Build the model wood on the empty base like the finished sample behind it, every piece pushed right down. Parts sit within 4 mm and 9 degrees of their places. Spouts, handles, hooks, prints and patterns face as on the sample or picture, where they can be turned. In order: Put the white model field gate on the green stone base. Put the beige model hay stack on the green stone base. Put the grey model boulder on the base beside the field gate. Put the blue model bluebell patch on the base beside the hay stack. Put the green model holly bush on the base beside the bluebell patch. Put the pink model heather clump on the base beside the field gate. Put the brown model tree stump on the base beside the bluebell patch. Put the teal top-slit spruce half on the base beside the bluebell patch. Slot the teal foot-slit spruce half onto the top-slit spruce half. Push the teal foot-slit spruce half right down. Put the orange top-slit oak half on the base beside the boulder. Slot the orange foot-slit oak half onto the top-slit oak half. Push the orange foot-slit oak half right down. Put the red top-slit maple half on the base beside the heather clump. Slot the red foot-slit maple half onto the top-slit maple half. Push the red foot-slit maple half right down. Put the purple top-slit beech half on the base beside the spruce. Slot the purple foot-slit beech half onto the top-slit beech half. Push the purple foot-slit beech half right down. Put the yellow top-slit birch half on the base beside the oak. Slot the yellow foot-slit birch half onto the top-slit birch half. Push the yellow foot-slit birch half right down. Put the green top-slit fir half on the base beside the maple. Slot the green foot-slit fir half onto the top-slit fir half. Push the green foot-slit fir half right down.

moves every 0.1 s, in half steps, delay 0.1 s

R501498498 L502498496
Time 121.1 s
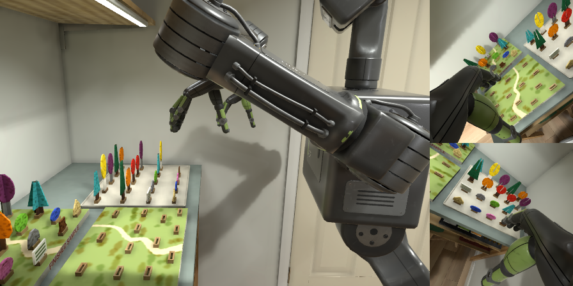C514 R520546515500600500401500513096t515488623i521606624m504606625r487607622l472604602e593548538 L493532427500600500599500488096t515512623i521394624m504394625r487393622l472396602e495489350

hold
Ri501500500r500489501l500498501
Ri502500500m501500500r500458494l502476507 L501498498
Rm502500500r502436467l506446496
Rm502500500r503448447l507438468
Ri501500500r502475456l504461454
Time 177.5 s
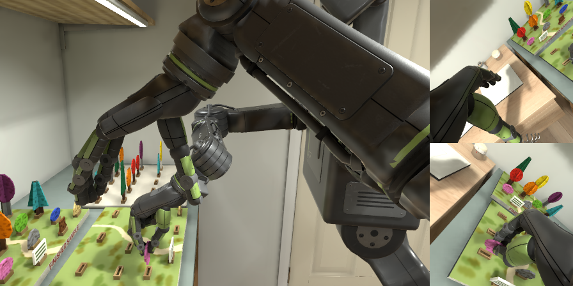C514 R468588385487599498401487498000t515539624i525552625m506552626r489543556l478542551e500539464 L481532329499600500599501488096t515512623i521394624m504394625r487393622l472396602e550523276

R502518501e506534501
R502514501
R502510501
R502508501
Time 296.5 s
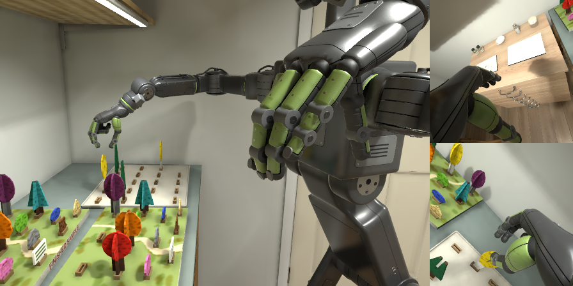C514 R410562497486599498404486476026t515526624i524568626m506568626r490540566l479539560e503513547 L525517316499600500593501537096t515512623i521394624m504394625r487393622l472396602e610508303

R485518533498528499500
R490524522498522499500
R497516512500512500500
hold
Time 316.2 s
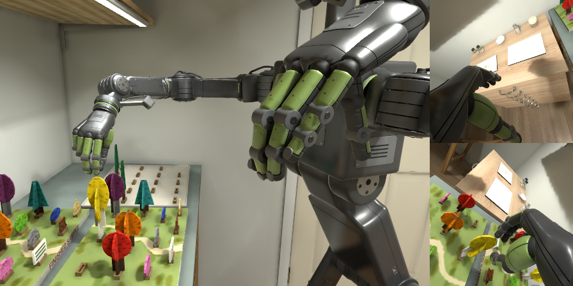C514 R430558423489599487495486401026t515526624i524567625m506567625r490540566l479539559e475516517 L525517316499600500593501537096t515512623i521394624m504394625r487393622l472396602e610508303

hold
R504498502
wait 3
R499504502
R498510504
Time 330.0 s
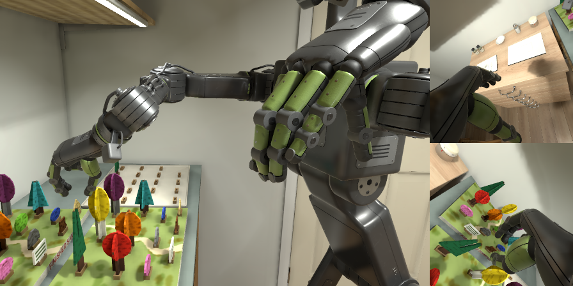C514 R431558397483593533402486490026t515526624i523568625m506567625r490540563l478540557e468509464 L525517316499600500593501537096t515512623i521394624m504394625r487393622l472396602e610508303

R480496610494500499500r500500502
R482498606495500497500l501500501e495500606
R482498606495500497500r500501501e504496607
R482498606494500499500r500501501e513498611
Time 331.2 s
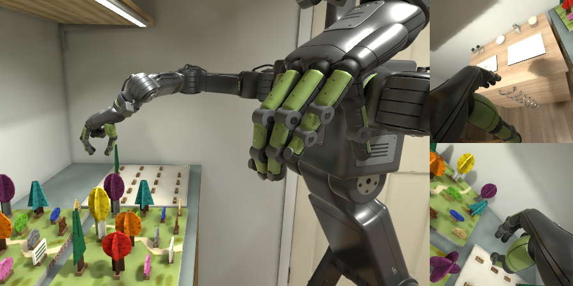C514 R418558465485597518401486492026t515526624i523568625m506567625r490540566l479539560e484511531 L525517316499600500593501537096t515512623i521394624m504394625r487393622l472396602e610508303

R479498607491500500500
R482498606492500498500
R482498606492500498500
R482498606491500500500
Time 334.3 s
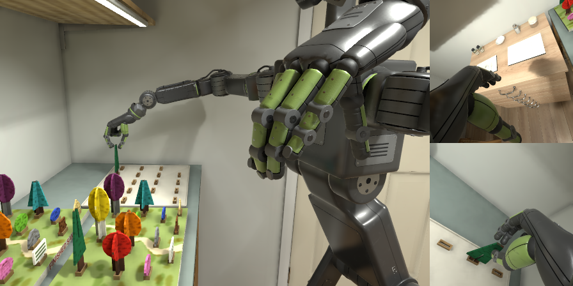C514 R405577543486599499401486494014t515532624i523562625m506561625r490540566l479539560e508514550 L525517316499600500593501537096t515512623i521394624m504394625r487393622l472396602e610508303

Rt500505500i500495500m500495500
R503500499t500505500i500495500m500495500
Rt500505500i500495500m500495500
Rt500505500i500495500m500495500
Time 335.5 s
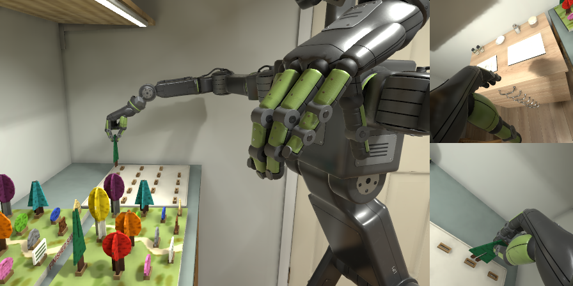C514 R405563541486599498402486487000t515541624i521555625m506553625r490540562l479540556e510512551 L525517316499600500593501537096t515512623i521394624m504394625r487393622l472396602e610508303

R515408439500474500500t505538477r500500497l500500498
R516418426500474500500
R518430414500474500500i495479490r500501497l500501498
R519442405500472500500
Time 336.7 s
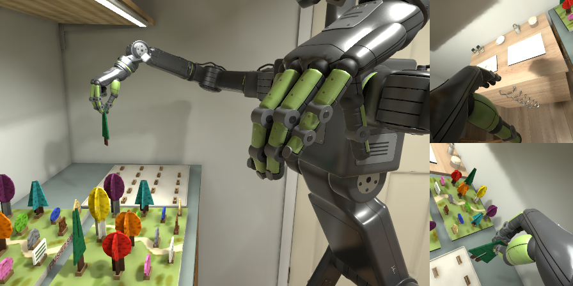C514 R416532482490599491427487432000t516541624i524554625m507553625r490542556l478542551e495509542 L525517316499600500593501537096t515512623i521394624m504394625r487393622l472396602e610508303

R523494392498468499500e455496459
R523496392500468500500e453494454
R521496393500470500500
R521498393500470500500
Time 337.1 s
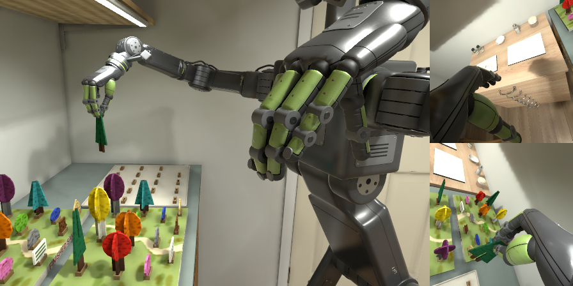C514 R420531459493599489445487418000t516541624i524554625m507553625r490542556l478542551e486508532 L525517316499600500593501537096t515512623i521394624m504394625r487393622l472396602e610508303

R523500392498470499500
R522498394498472499500
R522496394499472502500
R522496394499472502500e460496424
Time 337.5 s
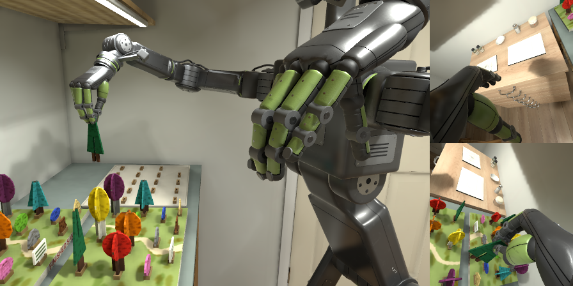C514 R424531435496599488464487408000t516541624i524554625m507553625r490542556l478542551e476508518 L525517316499600500593501537096t515512623i521394624m504394625r487393622l472396602e610508303

R522498394498472499500e461492416
R521498393498474499500e469494415
R521498393500476500500
R522498395499476502500
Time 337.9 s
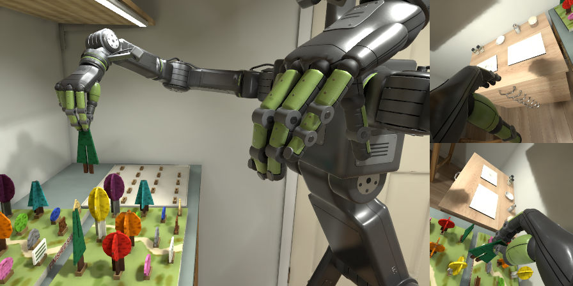C514 R428531411499599487483487402000t516541624i524554625m507553625r490542556l478542551e468507499 L525517316499600500593501537096t515512623i521394624m504394625r487393622l472396602e610508303

R523500398499476502500
R520508408500480500500
R513516433498486499500
R507522466497492501500
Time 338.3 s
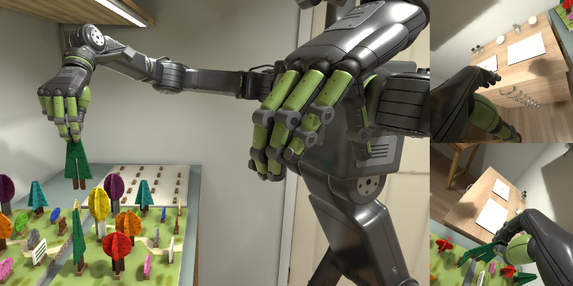C514 R432533390501599488500488401000t516541624i524554625m507553625r490542556l478542551e466508481 L525517316499600500593501537096t515512623i521394624m504394625r487393622l472396602e610508303

R502516490
hold
hold
R503498503
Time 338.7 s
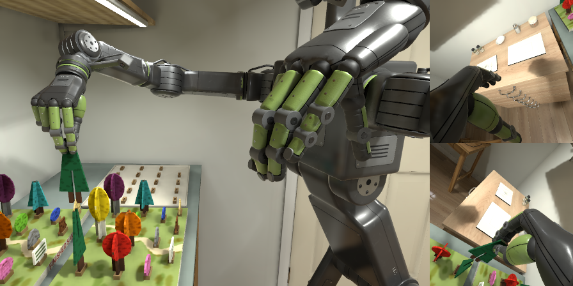C514 R433536387501599487502487401000t516541624i524554625m507553625r490542556l478542551e466509480 L525517316499600500593501537096t515512623i521394624m504394625r487393622l472396602e610508303

Re499492497
R498504504503498499500
R494508504505498498500
R497514503
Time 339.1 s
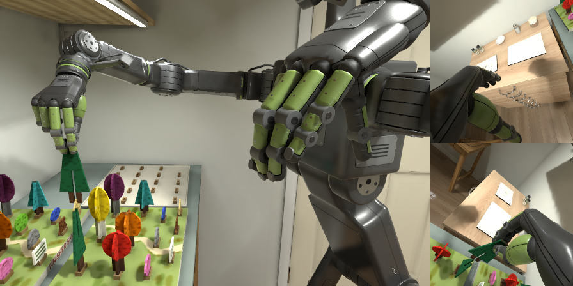C514 R432536387501599488503488401000t516541624i524554625m507553625r490542556l478542551e466508478 L525517316499600500593501537096t515512623i521394624m504394625r487393622l472396602e610508303

R498514504
R501514503
R503516503
R503520503t504538478i495479489r500501500
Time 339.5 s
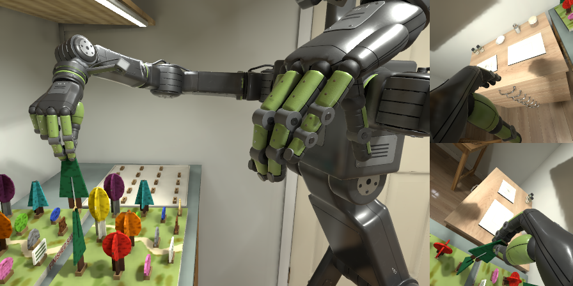C514 R432540387502599489503489401000t516541624i524554625m507553625r490542556l478542551e466510478 L525517316499600500593501537096t515512623i521394624m504394625r487393622l472396602e610508303

R500526504
R500536504
R501546503
R501552503
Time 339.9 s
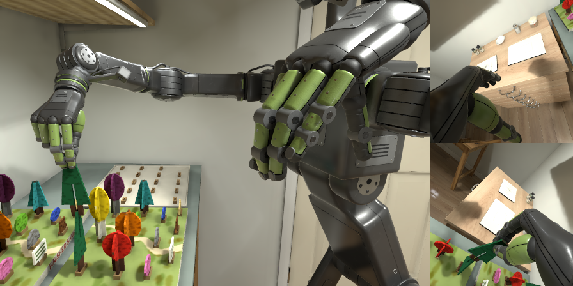C514 R432545387502599489503489401000t515541624i522554625m507553625r490543556l478542551e466514479 L525517316499600500593501537096t515512623i521394624m504394625r487393622l472396602e610508303

R501552503
R502554505
R502556505e501520503
R501554503
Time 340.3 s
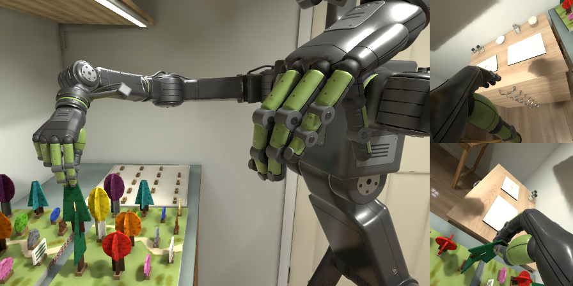C514 R432555387502599489503489401000t515541624i522554625m507553625r490543556l478542551e466518480 L525517316499600500593501537096t515512623i521394624m504394625r487393622l472396602e610508303

R501548503
R503540503
R503530503
R500522504
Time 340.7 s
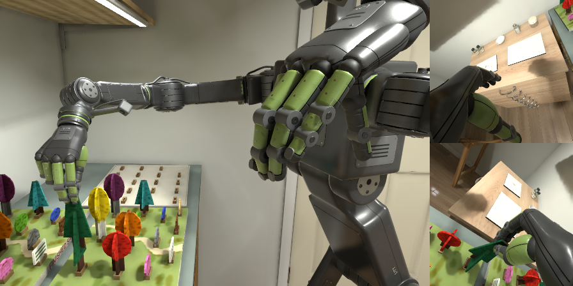C514 R432562387502599489503489401000t515541624i522554625m507553625r490543556l478542551e466521480 L525517316499600500593501537096t515512623i521394624m504394625r487393622l472396602e610508303

hold
hold
hold
R503502503t503530485i498484492m498484491
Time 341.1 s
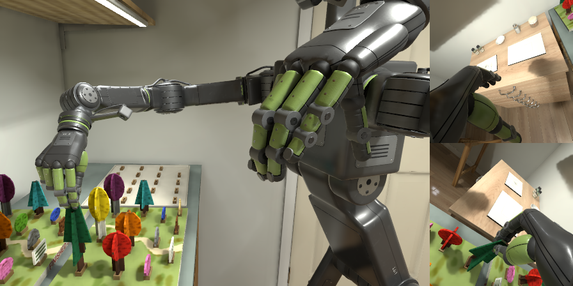C514 R432564387502599489503489401000t515541624i522554625m507553625r490543556l478542551e467522480 L525517316499600500593501537096t515512623i521394624m504394625r487393622l472396602e610508303

R503498503t501511496i499494498m499494497
Rt500499500i499501500m500501500
R501494503t500498500i498504501m500503500
R501480503t500496500i499505500m500505500
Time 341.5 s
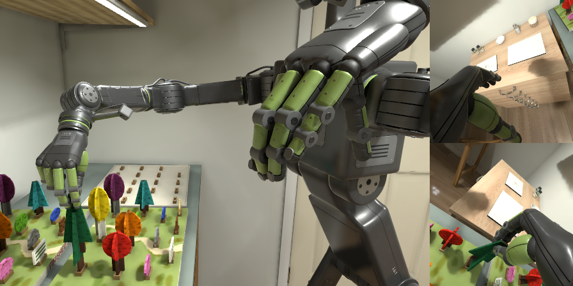C514 R432563387502599490503489401001t515539624i523555625m507554626r490543556l478542551e467521480 L525517316499600500593501537096t515512623i521394624m504394625r487393622l472396602e610508303

R500464504499500502500t500487500i500515500m500515499r500498503l500498504
R499460511497500507500t500487500i500511500m500513500r500499503l500499503
R498468519497502512500t500491500m500508500r500498506l501498506
R494482523495502515500t500497500i501501500l501499503
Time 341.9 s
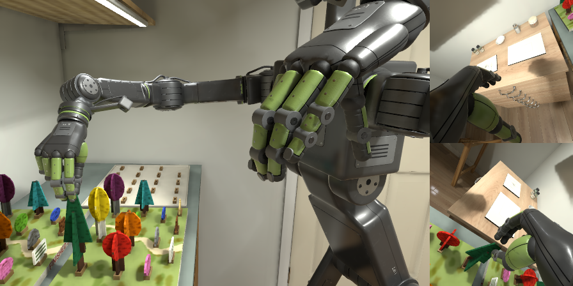C514 R432557388498599488503488401025t515527624i523567626m507568625r490542559l478540553e466519483 L525517316499600500593501537096t515512623i521394624m504394625r487393622l472396602e610508303

R491492524495502515500l500500502
R494498517r500500502l500500502
Rt500501500r500500502l500499502
Rr500500502l501499503
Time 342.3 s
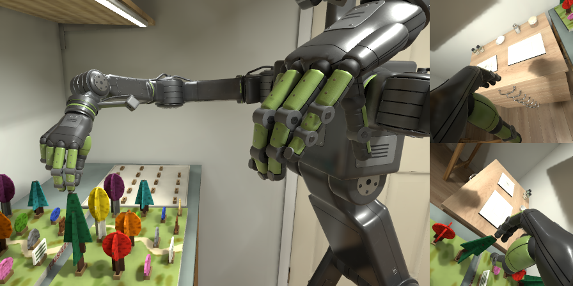C514 R430556391490599486503486401027t515526624i524567626m507568625r490541563l478540557e467519487 L525517316499600500593501537096t515512623i521394624m504394625r487393622l472396602e610508303

Rr500500502
hold
Rr500499501
R501498507
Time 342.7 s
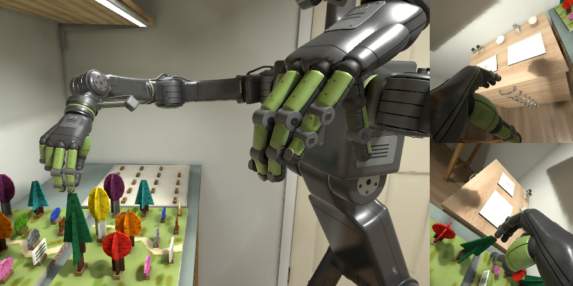C514 R430556391490599486503487401026t515526624i524567626m507568625r490541565l479539559e467519487 L525517316499600500593501537096t515512623i521394624m504394625r487393622l472396602e610508303

R501498507
hold
hold
R501502503499500502500
R501508503
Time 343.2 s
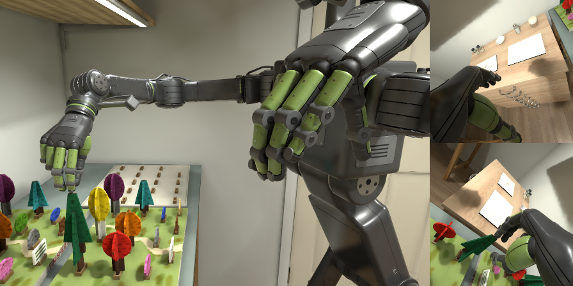C514 R430556392490599486503487401026t515526624i524567626m507568625r490540566l479539559e467519488 L525517316499600500593501537096t515512623i521394624m504394625r487393622l472396602e610508303

R501518503
R501522503
R502530505
R502534505
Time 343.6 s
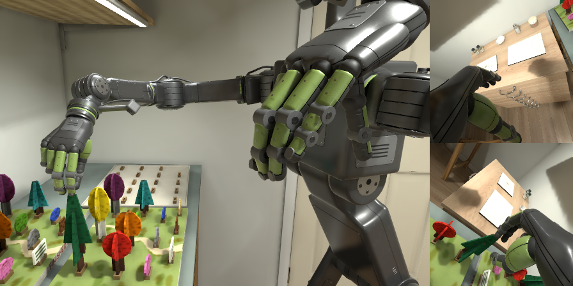C514 R430559391490598485503486401026t515526624i524567625m507568625r490540566l479539559e467521488 L525517316499600500593501537096t515512623i521394624m504394625r487393622l472396602e610508303

R501534507i500501500
R501534507e502510501
R503532508e503510503
R503530508e503510503
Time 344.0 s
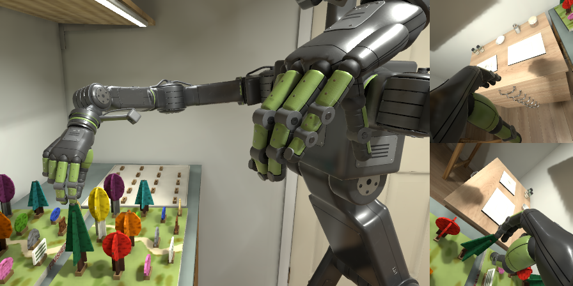C514 R430564392490598485503485401026t515526624i523567625m507568625r490540566l479539559e467523489 L525517316499600500593501537096t515512623i521394624m504394625r487393622l472396602e610508303

R504524506
hold
Ri501501501
hold
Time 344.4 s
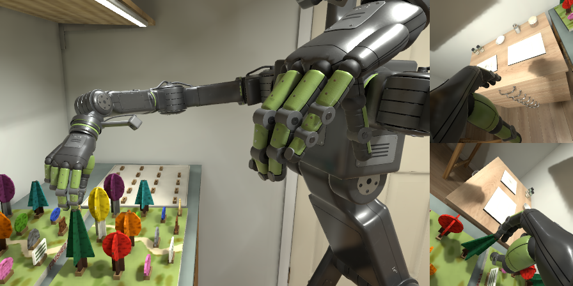C514 R430566392489598485503485401026t515526624i524567625m507568625r490540566l479539559e467524489 L525517316499600500593501537096t515512623i521394624m504394625r487393622l472396602e610508303

hold
R500504504i501502501
R500496504
R502480505i500502501
R505462504
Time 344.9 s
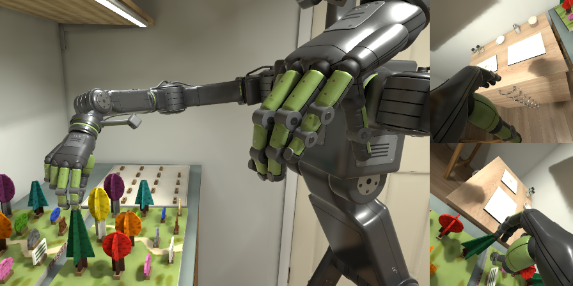C514 R430565392490598486503486401027t515526624i524568626m507568625r490540566l479539559e467523489 L525517316499600500593501537096t515512623i521394624m504394625r487393622l472396602e610508303

R522444504i499499500
R546436506
R571446508i500499499e502470529
R590460510i500499499e504472535
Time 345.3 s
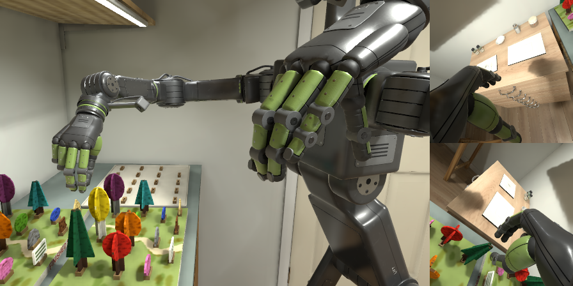C514 R439553393489598486503486401026t515526624i524568626m507568625r490540566l479539559e467517493 L525517316499600500593501537096t515512623i521394624m504394625r487393622l472396602e610508303

R597470509e505474533
R598476508
R595474509
R589476508501500498500
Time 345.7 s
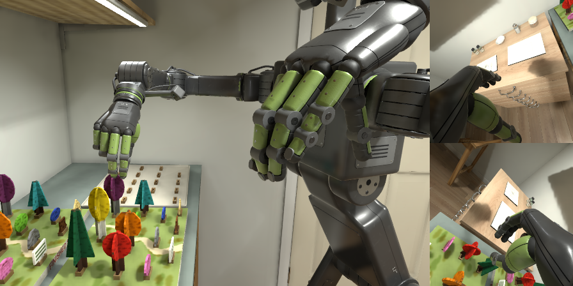C514 R459548394489598486503486401026t515526624i524567625m507568625r490540566l479539559e468512499 L525517316499600500593501537096t515512623i521394624m504394625r487393622l472396602e610508303

R569482508
R548488505
R524492505
hold
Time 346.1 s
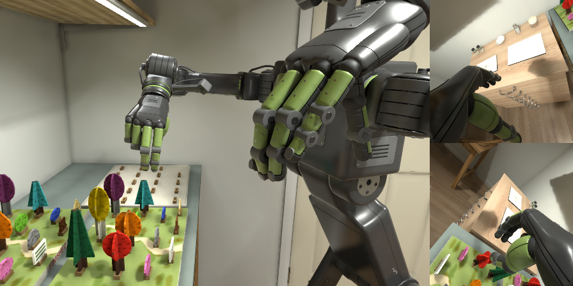C514 R470545394490598486502486401026t515526624i524567625m507568625r490540566l479539559e468510500 L525517316499600500593501537096t515512623i521394624m504394625r487393622l472396602e610508303

R501498503
hold
hold
hold
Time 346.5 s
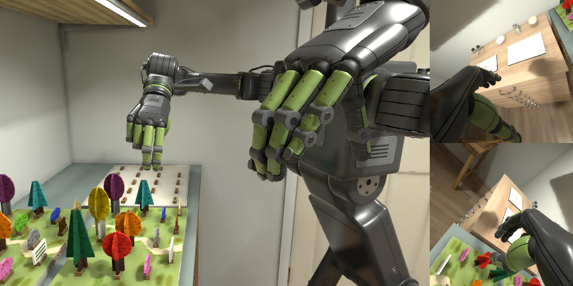C514 R470545394490598486503486401026t515526624i524567625m507568625r490540566l479539559e468510500 L525517316499600500593501537096t515512623i521394624m504394625r487393622l472396602e610508303

hold
hold
hold
hold
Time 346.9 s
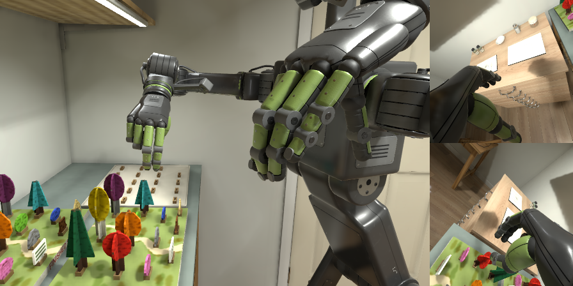C514 R470545394490598486503486401026t515526624i524567625m507568625r490540566l479539559e468510500 L525517316499600500593501537096t515512623i521394624m504394625r487393622l472396602e610508303

hold
hold
hold
hold
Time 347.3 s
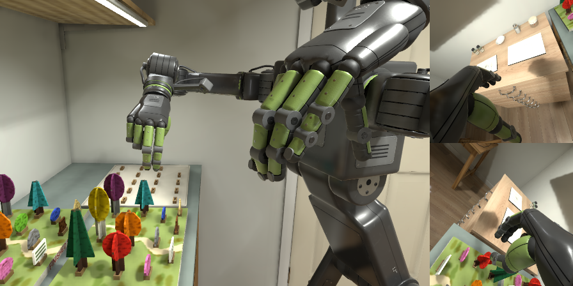C514 R470545394490598486503486401026t515526624i524567625m507568625r490540566l479539559e468510500 L525517316499600500593501537096t515512623i521394624m504394625r487393622l472396602e610508303

done
